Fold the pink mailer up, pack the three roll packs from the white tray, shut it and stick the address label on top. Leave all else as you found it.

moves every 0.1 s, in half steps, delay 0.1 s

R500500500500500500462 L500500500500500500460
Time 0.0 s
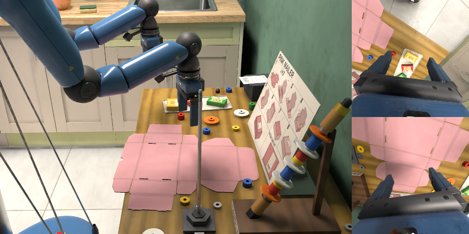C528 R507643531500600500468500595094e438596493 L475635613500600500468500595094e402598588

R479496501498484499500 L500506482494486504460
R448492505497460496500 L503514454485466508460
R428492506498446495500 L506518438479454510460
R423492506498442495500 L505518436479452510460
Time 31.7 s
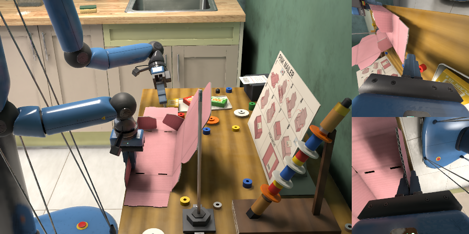C528 R461675515502598520400500508007e382615484 L486667598514558420505580559000e414613603

R499496497504500500500 L491534424
L491516411500500500500
L491506415
L495502448
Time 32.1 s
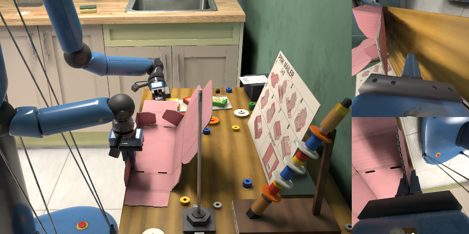C528 R461674515502597524400501508007e382615484 L484673582514555417505583556000e408614597

L497500483
hold
hold
R500506504495500502500 L498502490
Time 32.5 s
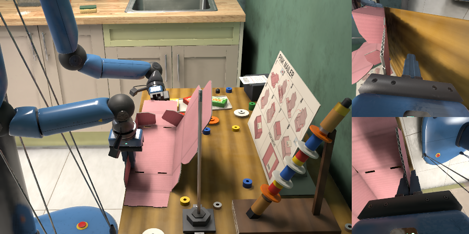C528 R461674514502597523400500508007e382615484 L484673578514555417505583556000e407614596

R500514504488500501500 L498504481
R502516505486500502500 L497504479
R501516507487500503500 L497506479
R502516505488500501500 L498506481
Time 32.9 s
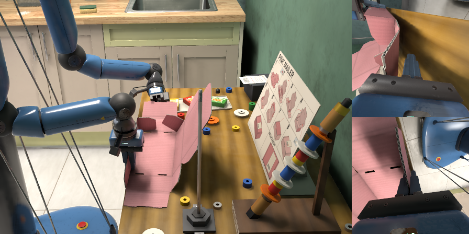C528 R461677515501599513400500508007e385615484 L484674575513554417505583555000e406614596

R500516504487500500500 L498506486
R501518503486500502500 L498506490
R501518503487500504500 L498504490
R499514502 L498494486513500500500
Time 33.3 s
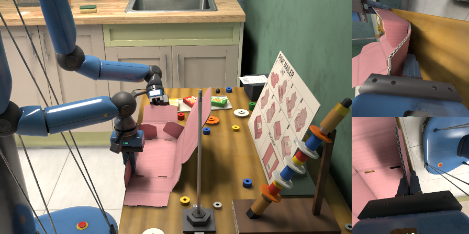C528 R461680515503600503400503508007e386615484 L483675572514555417505583556000e405614595

L500484482525500499500
L500480478529500496500
L499482475530500497500
L499486475530498497500
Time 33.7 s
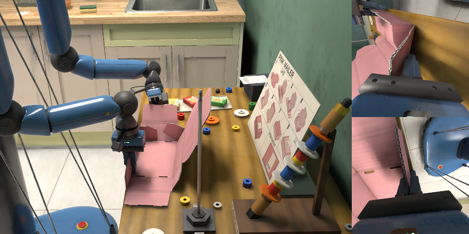C528 R462680515501600501400501508007e387615485 L483672568514568428506572569000e398615592

L499490475529498496500
L499492475529500496500
L501494476526500497500
L501498485517500497500
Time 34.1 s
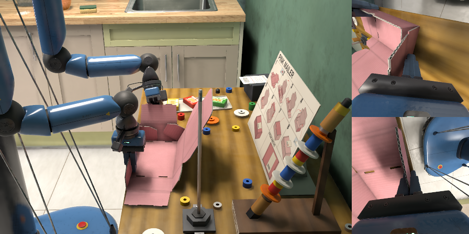C528 R462680515501600501400501508007e388615485 L483669563516582445507554584000e394615592

hold
hold
hold
L473508527490500502500
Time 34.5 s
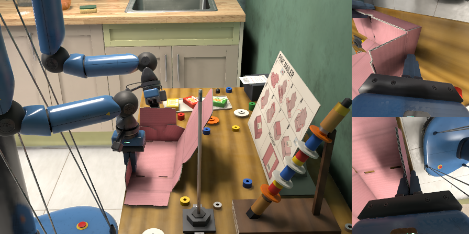C528 R462680515501600501400501508007e387615485 L483669562517585450508550586000e393615592

L443516552484502501524
L432510547494514495500
L436496526510530485500
L440488513523540480500
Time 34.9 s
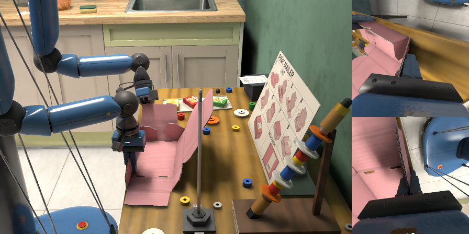C528 R462680515501600501400501508007e388615485 L471671570515582444515554583002e382613590

L443484503529544478500
L454482493529548478500
L471480486528550480500
L487480478528550485500
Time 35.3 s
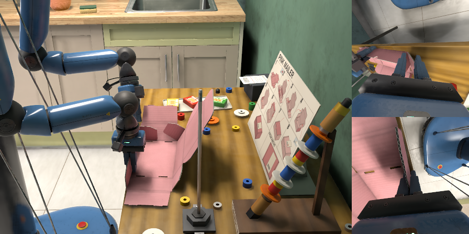C528 R462680515501600501400501508007e388615485 L460667570512590458551531580024e373611592

L496480471527550487500
L501478467526552488500
L504478466528552489500
L506484470528552489500
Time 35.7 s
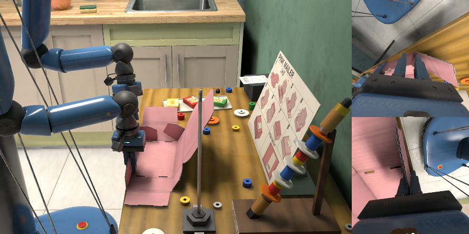C528 R462680515501600501400501508007e388615485 L458662563508596474581509558024e377612598

L508488475526552488500
L514494471523552494500
L522500464521554499500
L526506466521554502500
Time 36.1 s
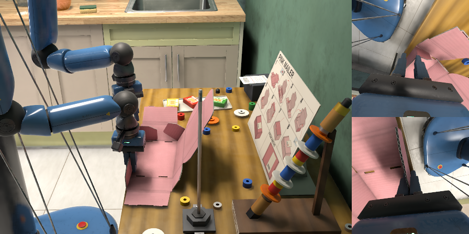C528 R462680515501600501400501508007e388615485 L461660557508599490597495522024e388614598

L525508472520550501500
L517506484511532501500
L506502496504512500500
hold
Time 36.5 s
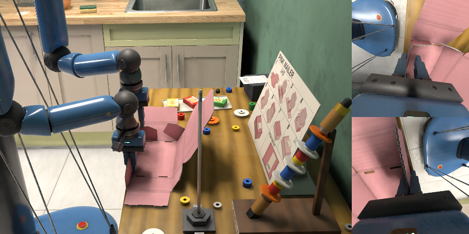C528 R462680515501600501400501508007e387615485 L465661552505600500599495491024e395615594

hold
hold
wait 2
L501502503
hold
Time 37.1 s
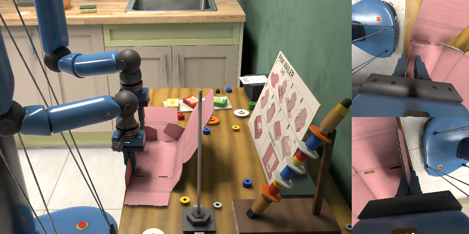C528 R462680515501600501400501508007e388615485 L465661552505600500599495491024e395615594

hold
hold
L501530498500500504500
L501560498499498506492
